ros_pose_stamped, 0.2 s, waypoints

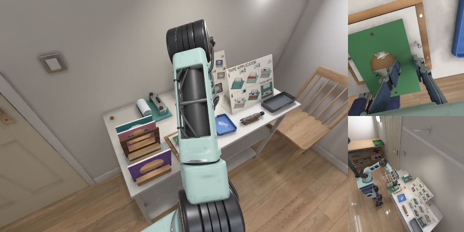R 386 -289 41, 0 0 -100, 3 -100 0, 35. Base. Head -29 46. Camera -9 96 767, 61 -33 -72, -48 -88 0
pose: {position: {x: 0.3856, y: -0.2892, z: 0.0414}, orientation: {x: -1.000, y: -0.017, z: 0.000, w: 0.002}}
gripper: {position: 0.0352}
base: {forward: 0.0000, left: 0.0000, turn_left: 0.000}
head: {pan: -0.500, tilt: 0.799}

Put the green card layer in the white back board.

pose: {position: {x: 0.3856, y: -0.2892, z: 0.0634}, orientation: {x: -1.000, y: -0.017, z: 0.000, w: 0.002}}
gripper: {position: 0.0204}
base: {forward: 0.0000, left: 0.0001, turn_left: 0.000}
